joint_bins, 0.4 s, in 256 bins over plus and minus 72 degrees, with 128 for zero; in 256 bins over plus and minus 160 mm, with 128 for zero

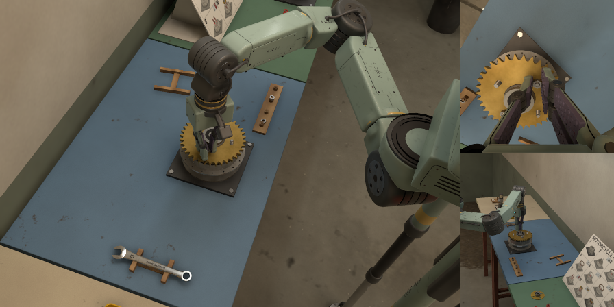R joints 55 101 -74 121 -72 98 -73, 617 52 109, 0 0 -100, 62 78 0, 13. Torso joints 619. Base. Camera 337 621 903, 23 -57 -79, -89 -46 8

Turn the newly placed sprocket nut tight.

130 138 122 127 133 118 203 18 128 128 128 128
